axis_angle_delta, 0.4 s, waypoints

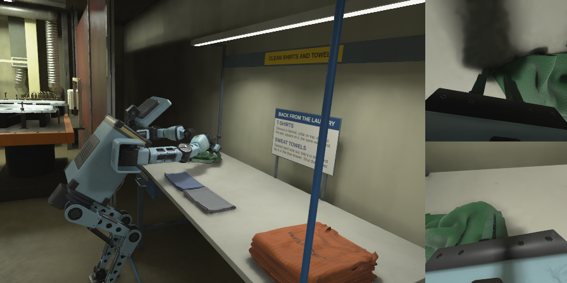R 819 -17 866, 68 18 -71, 24 -97 -1, 3. L 624 107 815, 2 0 -100, 98 19 1, 35. Base. Camera -326 -1834 1404, 50 84 -20, 86 -50 6

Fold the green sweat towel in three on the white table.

right position: 0.1 0.0 -0.1; gripper: 0.6
left position: 0.3 0.1 -0.4; rotation: -0.07 1.00 0.05 0.5; gripper: 1.9
base: 0.0 0.0 0.0
